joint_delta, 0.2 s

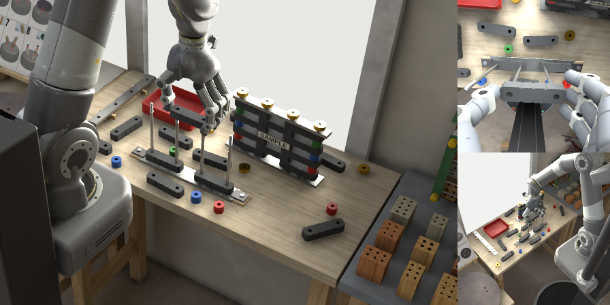R joints 8 18 14 123 -20 46 85, 492 29 1035, 0 -1 -100, 7 -100 1, 98, tips 0 -63 176, 30 54 178, 0 59 178, -30 54 178. Torso joints 847. Base. Camera -554 -716 1975, 66 40 -63, 56 -83 6

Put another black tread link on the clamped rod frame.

R494529494496497484510485t500502500i500500500m500496500r500500500 B500500500
